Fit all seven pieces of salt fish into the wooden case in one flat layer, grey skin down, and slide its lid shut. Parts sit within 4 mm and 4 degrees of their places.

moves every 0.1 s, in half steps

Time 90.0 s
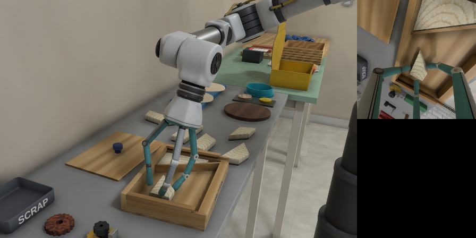C522 R494604418470592474588516455051t500473700i533519700m473515699e550525515

R515480508457500552500
R501486497469498536500
R482492487481498521500
R468496478
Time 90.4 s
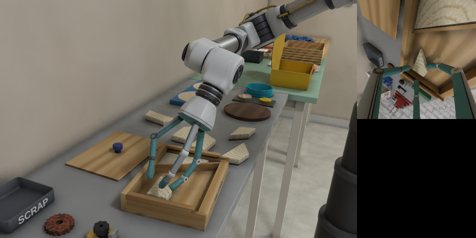C522 R493601417453578458584525452051t500473700i533519700m473515699e563532527

R460498475497500504500
R463498476e476494476
R467498479i499500500e478492480
R477498485
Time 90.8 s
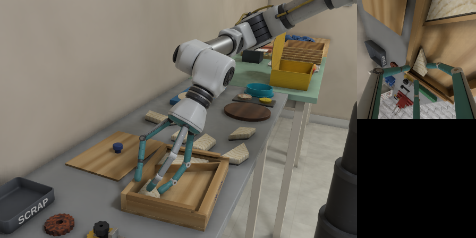C522 R486601414453577458584525452051t500473700i533519700m473515699e560532524

R486500489
R492500493
hold
Ri499499500
